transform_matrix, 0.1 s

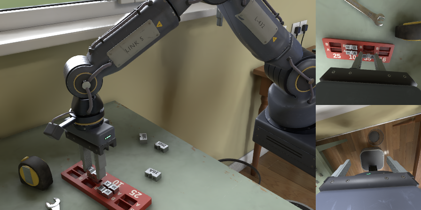R 443 41 255, 0 0 -100, 0 -100 0, 110. L 174 710 42, 0 0 -100, 94 34 0, 34. Camera -364 880 474, 76 -48 -45, -54 -84 -1
right matrix: 1.000 0.000 -0.002 0.443 0.000 -1.000 -0.001 0.041 -0.002 0.001 -1.000 0.255; gripper: 0.110
left matrix: -0.336 0.942 0.001 0.174 0.942 0.336 0.003 0.710 0.002 0.002 -1.000 0.042; gripper: 0.034

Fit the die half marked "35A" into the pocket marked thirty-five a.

right matrix: 1.000 0.000 -0.001 0.443 0.000 -1.000 0.000 0.041 -0.001 0.000 -1.000 0.255
left matrix: -0.336 0.942 0.001 0.174 0.942 0.336 0.003 0.710 0.002 0.002 -1.000 0.037; gripper: 0.024
